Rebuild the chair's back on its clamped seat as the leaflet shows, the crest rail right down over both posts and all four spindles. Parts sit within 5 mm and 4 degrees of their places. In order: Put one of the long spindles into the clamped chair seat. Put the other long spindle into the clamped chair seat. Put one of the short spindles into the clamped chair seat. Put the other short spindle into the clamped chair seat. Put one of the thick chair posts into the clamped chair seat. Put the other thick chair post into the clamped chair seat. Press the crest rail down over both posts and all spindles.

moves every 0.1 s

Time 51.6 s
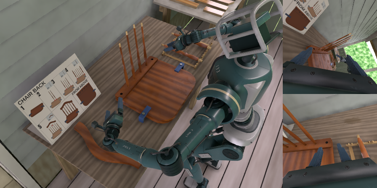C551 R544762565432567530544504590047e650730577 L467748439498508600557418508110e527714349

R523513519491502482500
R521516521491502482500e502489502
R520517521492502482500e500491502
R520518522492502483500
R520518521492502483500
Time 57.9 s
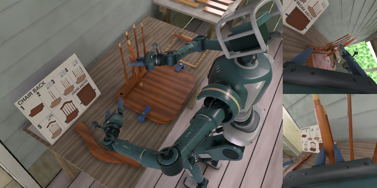C551 R485736502403520512514507599025e589743549 L467748439498508600557418508110e527714349

R462497471503498509500e476499469
R463503481502498506500e481499472
R466511491501499503500e486500477
R470515499e489499481
R478514503
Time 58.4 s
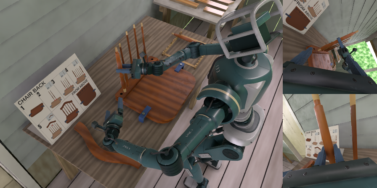C551 R467738493401510510510505599025e579742534 L467748439498508600557418508110e527714349

R486510503
R493506503
hold
hold
hold
R500501501
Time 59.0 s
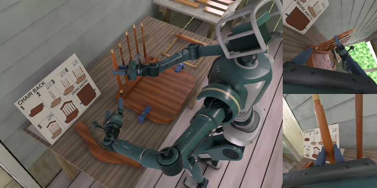C551 R463741494401510510511505599025e578742532 L467748439498508600557418508110e527714349

R498502501
R497504501
R499505500
R500506500
R501506500
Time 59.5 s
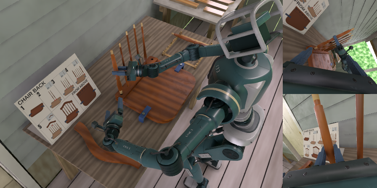C551 R462743494401510510511505599025e578743531 L467748439498508600557418508110e527714349

R501506499
R501506499
R500506500
R500505500
R501505500
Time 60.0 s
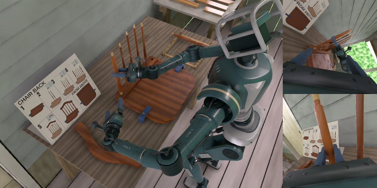C551 R462746494401510510511505599025e579745530 L467748439498508600557418508110e527714349

R501505500
R501506500
R501506500
R500506500
R500506500
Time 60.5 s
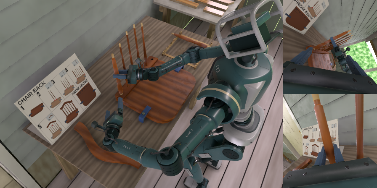C551 R463749493401510510510505599025e579747530 L467748439498508600557418508110e527714349

R501506500
R501506500
R500504500
R500503500
hold
hold
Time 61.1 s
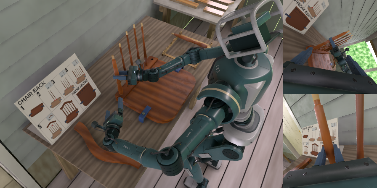C551 R463751493401510510511505599025e580748529 L467748439498508600557418508110e527714349

R500500500
hold
hold
R500500500
R500500500500500500512
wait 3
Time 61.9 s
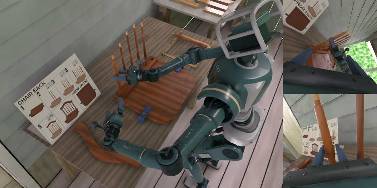C551 R463751493401510510511505599037e580748529 L467748439498508600557418508110e527714349

R503500500500500500510
R509499500
R519497500
R532492501500500499500
R541491508499501497500e519504529
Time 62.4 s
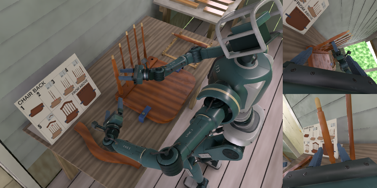C551 R473749493401511510511505599047e584750534 L467748439498508600557418508110e527714349

R543495519498502493500e522500534
R541501530497502490500e525497536 L500500500
R540506538496503488500e529495537
R539508542496503487500e531493537
R539509543496503487500e533490535
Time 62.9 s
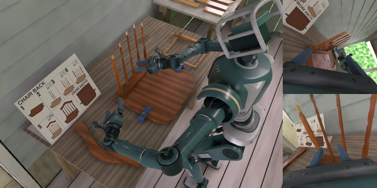C551 R495751511406531513516508598047e598749553 L467748439498508600557418508110e527714349

R539509544496504486500e534488534
R539508544496504486500e536485532
R539509543496503486500e538484529
R540508543496504486500e540482527
R540508543495504486500e541480524
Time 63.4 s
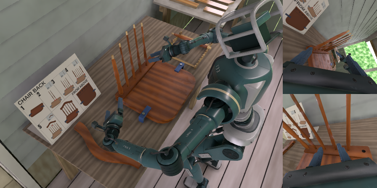C551 R517755533417554516525511596047e618741569 L467748439498508600557418508110e527714349

R540508543495504486500e542479521
R540508544496503487500e543478517
R540509543496503487500e542478513
R539510543496504486500e540477510
R537512544496504486500e536480506
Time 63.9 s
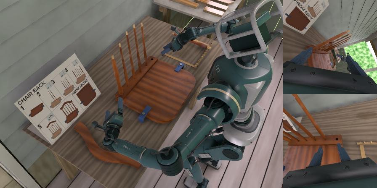C551 R538760556434574515534511593047e640730578 L467748439498508600557418508110e527714349

R535514545496503486500
R534515546496503486500
R534515546496504487500
R534515546496504487500
R534516545496503486500
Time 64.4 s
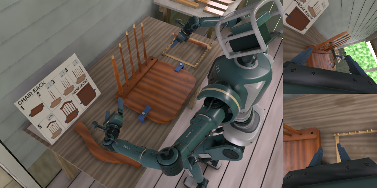C551 R556768580455588512542509590047e655723578 L467748439498508600557418508110e527714349

R534516545496503486500
R534515545496503487500
R534514545496504487500
R534515545496504486500
R533515545496503486500
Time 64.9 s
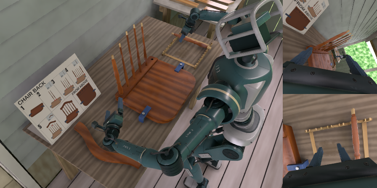C551 R575776604478597507549505587047e658721578 L467748439498508600557418508110e527714349

R533514544496503487500e490499502
R532513542497503487500
R528511536497503489500
R520508526498502492500
R512505516499501495500
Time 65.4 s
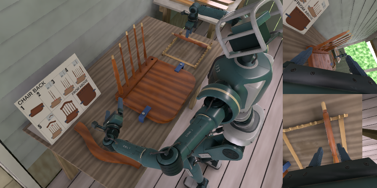C551 R589781623497600501553501585047e652722579 L467748439498508600557418508110e527714349

R505502507
hold
hold
R500508500
R500517500501500500500
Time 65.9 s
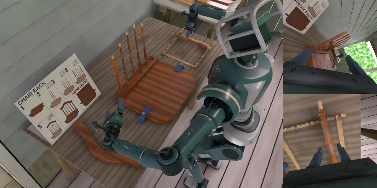C551 R589784623498600501553500585047e651722579 L467748438498508600557418508110e527714349

R500527499
R501531499
R501527499
R500518500
R500508500
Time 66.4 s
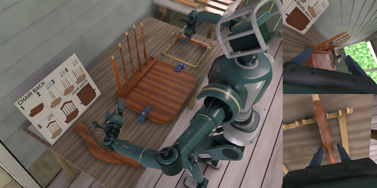C551 R589796623498600502553500585047e649727578 L467748439498508600557418508110e527714349

hold
R500500500
R500500500501500500460
R500500500501500500460
R500500500500500500460
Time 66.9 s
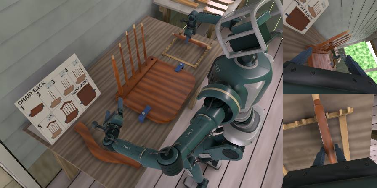C551 R589796623498600502553499585027e649727578 L467748439498508600557418508110e527714349

hold
hold
hold
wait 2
R500493500
R499483500
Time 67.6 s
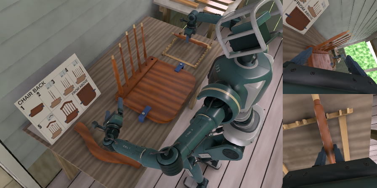C551 R589795623498600502553499585024e649727578 L467748439498508600557418508110e527714349

R499469500
R497459498501500502500
R493458493503500506500
R487464488505500510500
R482471483507500513500
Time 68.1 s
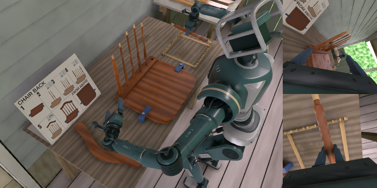C551 R585775620487599508553500585024e656721578 L467748439498508600557418508110e527714349

R478476480509499515500
R477478478510499517500
R477477478509499518500
R477476478509499517500
R477476477509499517500
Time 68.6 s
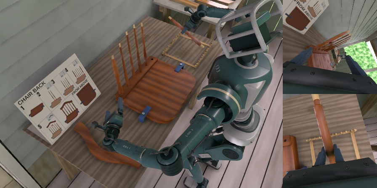C551 R573763608458587525552501585024e668716575 L467748439498508600557418508110e527714349

R477476477509499517500
R478476478510499517500
R478476478510499517500
R477475477509499517500
R474476475509499517500
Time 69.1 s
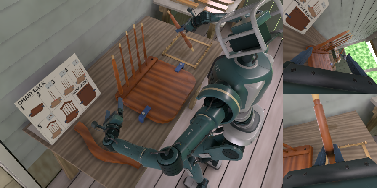C551 R561750596434565538551501586024e672714574 L467748439498508600557418508110e527714349

R470478473509499517500e489506504
R463480470509499517500
R458482468509499516500
R457484466509499516500
R456483466509499516500
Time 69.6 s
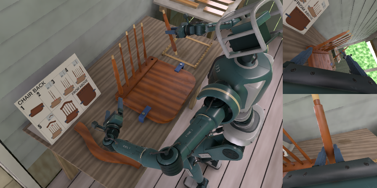C551 R540740579418535545548502588024e659723577 L467748439498508600557418508110e527714349

R457484466509500516500e450532499
R457486469509500515500
R460492478507499512500
R464501489505499508500
R468509501503500504500
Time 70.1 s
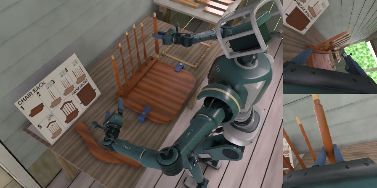C551 R519737568413511547547501588024e635739574 L467748439498508600557418508110e527714349

R473515509
R481513510
R489509507500500500500
R495504504
hold
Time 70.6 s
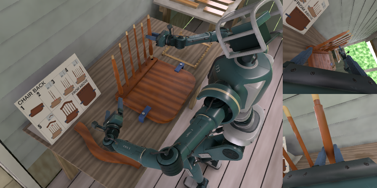C551 R511742571413511548548501588024e629743571 L467748439498508600557418508110e527714349

hold
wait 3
R501501500
R502503499e502498502
R502505499
R501505499
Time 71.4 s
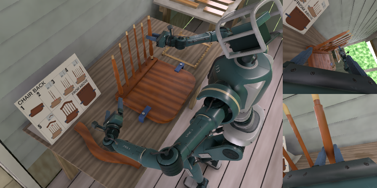C551 R512743571413511548548501588024e629742572 L467748439498508600557418508110e527714349

R501505500
R501505500
R501505500
R501505499
R500506499
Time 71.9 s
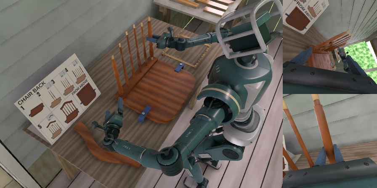C551 R512746571413511547548501588024e630744571 L467748439498508600557418508110e527714349

R500506500
R501505500
R501505500
R501505500
R500505499
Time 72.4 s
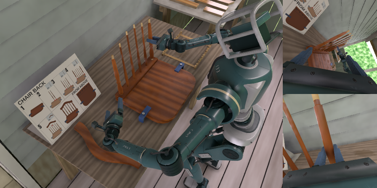C551 R512749571413511547548501588024e631745571 L467748439498508600557418508110e527714349

R500505499
R501506499
R501505500
R500504500
R500503500
hold
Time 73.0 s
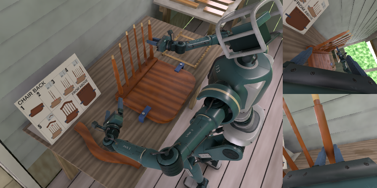C551 R513751571413511547548501588024e631746570 L467748438498508600557418508110e527714349

hold
R500500500
hold
hold
hold
R500500500500500500512
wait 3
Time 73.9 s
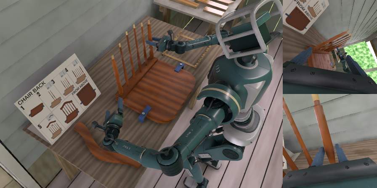C551 R513751571413511548548501588036e631746570 L467748439498508600557418508110e527714349

R502500499500500500524 L500501499499500499465
R506499497 L500502497497500499500
R513497494 L499504493493501499500
R523493490500499500500 L498507489488502499500
R531492489500497500500 L497510485484502498500
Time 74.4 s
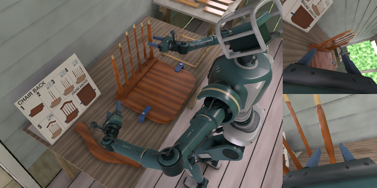C551 R518749568412511547547501588060e636746571 L467750436500518598556418515082e528713348

R535494493500494500500 L497511483482501498500
R536501501500490500500e546477508 L497511482481501498500
R536507509500487501500e554469507 L497511481480502497500
R534511513500484501500 L496511481480502497500
R532512514500484500500 L497511481481502498500
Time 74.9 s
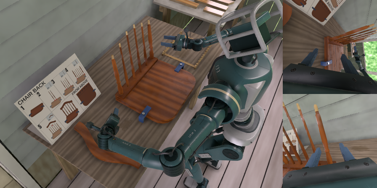C551 R537750569405510529529501596060e660734574 L465756426504550586553426541075e529711348

R527511512500487500500 L497511481481502498500
R519508508500491500500 L497511480480502497500
R510505505500494499500 L496512481480502497500
R504502503 L494514481480502498500
L492515482481502498500
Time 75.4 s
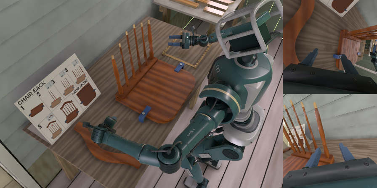C551 R546754573402511514514500599060e671726572 L463762416509577563551442563075e526711351

L490517484481502497500
L489519484480502497500
L489520484480502498500
L489519485481502498500
L488518485481502498500
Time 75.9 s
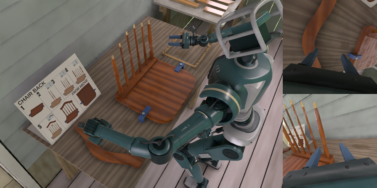C551 R546754573402511514515500599060e671726572 L458772407515594532552465578075e517711360

L488518484480502498500
L488518484480502498500
L488518484481502498500
L489517485482502498500
L491514487484501498500
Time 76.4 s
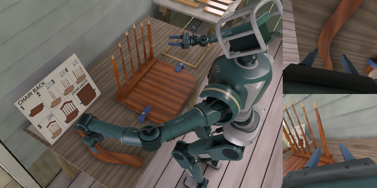C551 R546754573402511514515500599060e671727572 L451781398520598497553491584075e509713374

L493509491488501499500
L496505494493501499500
L498502497
hold
hold
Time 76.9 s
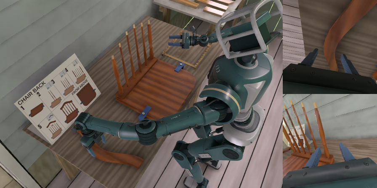C551 R546754573402511514515500599060e671727572 L449784395522597486554500584075e506715380

L500508500500499500500
L500518499
L500528498
L500532498
L500527500
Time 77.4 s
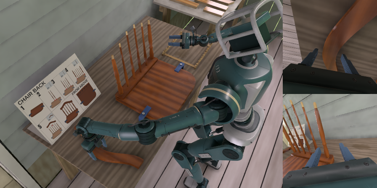C551 R546754573402511514515500599060e671727572 L449794395522596486553500585075e506720384

L500518500
L500509500
hold
hold
L500501500500499500460
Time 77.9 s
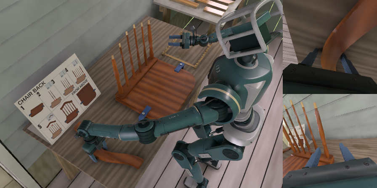C551 R546754573402511514515500599060e671726572 L449799395522597486554500584075e506722385

L500501500500499500460
L500501500500500500460
L500501499499500500460
L500501499500500500460
L499501499500500500490
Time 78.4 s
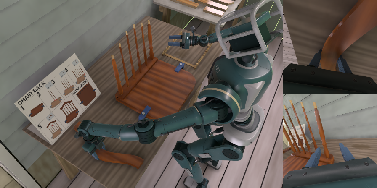C551 R546754573402511514515501599060e671727572 L449799395522597486553500585048e506722385

L499501499500500500490
L500501499500500500490
hold
hold
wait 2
L500494499
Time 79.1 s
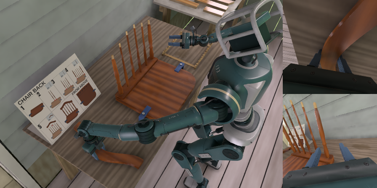C551 R546754573402511514515500599060e671727572 L449799395522597486553500585048e506722385

L500484500
L500468501500500501500
L501455503500502502500e504473481
L503453506499505506500
L505457510498508509500
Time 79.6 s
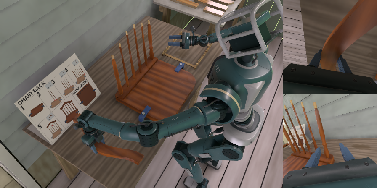C551 R546754573402511514514500599060e671726572 L450781397515597483557506582048e508712377

L506462512498510512500
L506464514497511513500
L507465515497512514500
L507465516497513514500
L508465516497513514500
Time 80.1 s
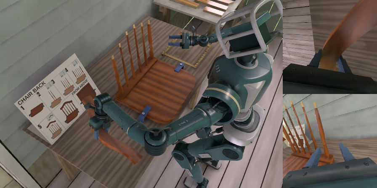C551 R546754573402511514514500599060e671726572 L453762404485596477570527566048e514705365

L507465516497512514500
L507464516497512515500
L507464516497512515500
L507464517497512514500
L507464517497512514500
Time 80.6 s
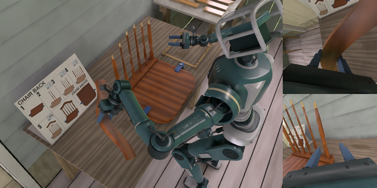C551 R546754573402511514515500599060e671726572 L457743413454586479572550548048e518702359

L508464517497513514500
L508464517497513515500
L508464518497512515500
L508464520497511514500e500491502
L510467527497511513500e496488508
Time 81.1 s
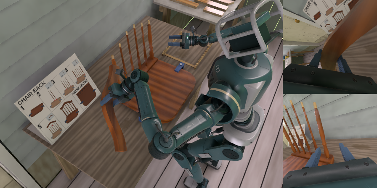C551 R546754573402511514515500599060e671727572 L461724423429569487564571528048e519700358

L513471535497510512500
L515476544497509511500
L516478550498509510500
L517479553498509509500
L517479552498508509500
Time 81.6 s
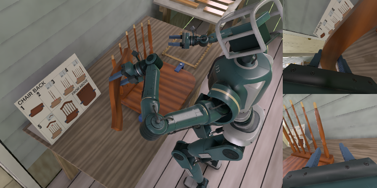C551 R546754573402511514515500599060e671727572 L469712448416554497553584515048e512692373

L517479552498508510500e487480544
L517479553498508510500e491478545
L517479553498508510500
L517479552498508509500
L518479552498509509500e503479544
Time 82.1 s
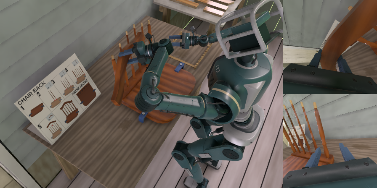C551 R546754573402511514515500599060e671727572 L478701475408538508539592505048e507682397

L518478553498509510500e508474543
L518478553498509510500e510478543
L518479552498508510500e511484543
L518480552499508510500
L518479552499509510500
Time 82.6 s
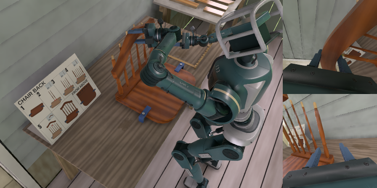C551 R546754573402511514515501599060e671727572 L488690504405521521521598497048e512672421

L515481551498508509500
L510486548498507507500
L499495542499505505500
L489504535500503503500
L482510529
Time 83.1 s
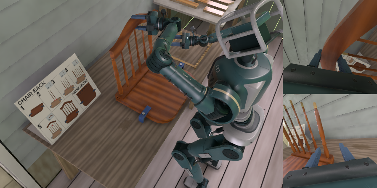C551 R546754573402511514515500599060e671727572 L488687527405513529511599493048e519672438

L481512525
L485509518
L490506511
L494503504
L498501501
